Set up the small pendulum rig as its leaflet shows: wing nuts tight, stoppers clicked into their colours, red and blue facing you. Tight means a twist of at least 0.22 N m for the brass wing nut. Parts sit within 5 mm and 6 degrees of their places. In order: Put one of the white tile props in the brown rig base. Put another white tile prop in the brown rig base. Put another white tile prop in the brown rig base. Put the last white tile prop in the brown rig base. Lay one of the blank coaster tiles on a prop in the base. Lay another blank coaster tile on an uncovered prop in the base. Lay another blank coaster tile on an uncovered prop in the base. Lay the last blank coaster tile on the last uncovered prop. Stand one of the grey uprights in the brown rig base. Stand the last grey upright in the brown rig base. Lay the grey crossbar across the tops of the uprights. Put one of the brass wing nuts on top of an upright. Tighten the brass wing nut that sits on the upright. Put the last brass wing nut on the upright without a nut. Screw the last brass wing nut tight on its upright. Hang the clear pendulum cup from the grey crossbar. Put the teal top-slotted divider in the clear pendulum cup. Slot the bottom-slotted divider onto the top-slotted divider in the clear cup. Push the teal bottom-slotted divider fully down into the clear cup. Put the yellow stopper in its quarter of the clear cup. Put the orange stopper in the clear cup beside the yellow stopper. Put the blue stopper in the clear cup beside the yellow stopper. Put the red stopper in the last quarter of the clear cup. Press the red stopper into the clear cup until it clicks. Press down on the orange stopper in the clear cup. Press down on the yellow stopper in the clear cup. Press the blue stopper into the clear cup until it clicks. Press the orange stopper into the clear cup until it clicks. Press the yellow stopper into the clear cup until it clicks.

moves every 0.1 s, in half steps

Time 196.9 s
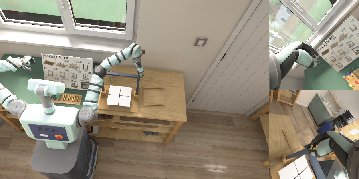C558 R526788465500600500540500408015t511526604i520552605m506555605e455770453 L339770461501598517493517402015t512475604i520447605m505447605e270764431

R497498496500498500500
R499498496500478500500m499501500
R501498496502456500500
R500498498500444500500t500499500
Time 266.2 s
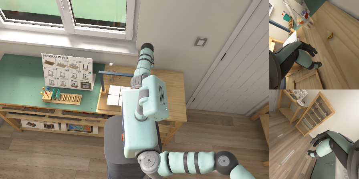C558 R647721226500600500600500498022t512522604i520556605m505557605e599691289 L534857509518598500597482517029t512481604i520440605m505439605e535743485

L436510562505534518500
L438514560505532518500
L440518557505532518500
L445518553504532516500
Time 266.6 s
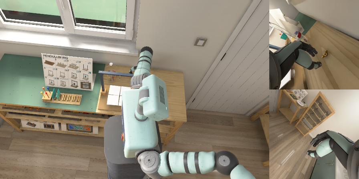C558 R647721226501600500600499498022t512522604i520556605m505557605e599691289 L519860523504600499600495492029t512481604i520440605m505439605e535751484

L466512531503520510500
hold
hold
hold
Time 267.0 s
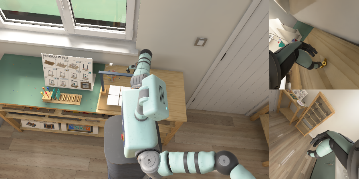C558 R647721226501600500600499498022t512522604i520556605m505557605e599691289 L515862527500600500599500483029t512481604i520440605m505439605e534755484

hold
hold
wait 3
L500496500
hold
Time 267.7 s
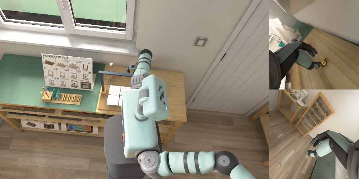C558 R647721226501600500600499498022t512522604i520556605m505557605e599691289 L515862527500600500599500483029t512481604i520440605m505439605e534755484

hold
hold
L508510497500502500500
L514524496
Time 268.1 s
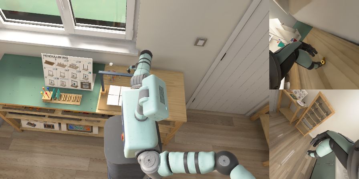C558 R647721226501600500600499498022t512522604i520556605m505557605e599691289 L516864527500600500598500482029t512481604i520440605m505439605e535757483

L510528497
L506526497
L501524496502502500500
L499522496
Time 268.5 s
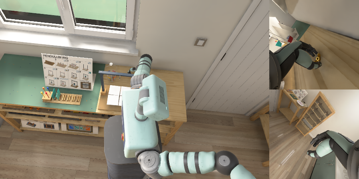C558 R647721226501600500600499498022t512522604i520556605m505557605e599691289 L518870527500600500598500482029t512481604i520440605m505439605e536765481

L498512498
L498502498
hold
Lt501497500i500502500m500502500
Lt501495500i500504500m500505500
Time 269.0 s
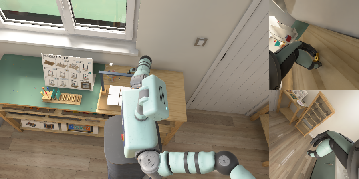C558 R647721226501600500600499498022t512522604i520556605m505557605e599691289 L518872527500600500598500482027t512480604i520441605m505440605e535767480

Li500504500
Lt500496500i500505500m500505500
Lt500496500i500505500m500505500
Li500505500m500505500
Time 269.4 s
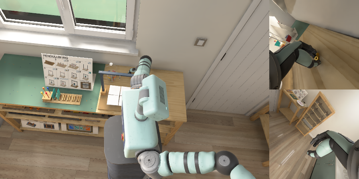C558 R647721226501600500600499498022t512522604i520556605m505557605e599691289 L518872527500600500598500482015t513475604i520447605m505447605e535767480

Lt500496500i500505500m500505500
Lt500496500i500505500m500505500
Lt500496500i500505500m500505500
Lt499500500i500502500m500501500
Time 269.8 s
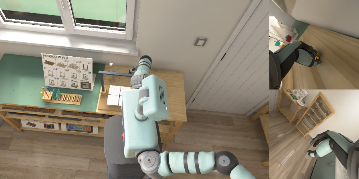C558 R647721226501600500600499498022t512522604i520556605m505557605e599691289 L518871527500600500598500482009t513473605i521451606m505451606e535767480

Lt500494498i499502499m500502499
Lt501489496i499504498m500504497
Lt502485495i498506498m500506497
Lt502487496i499506498
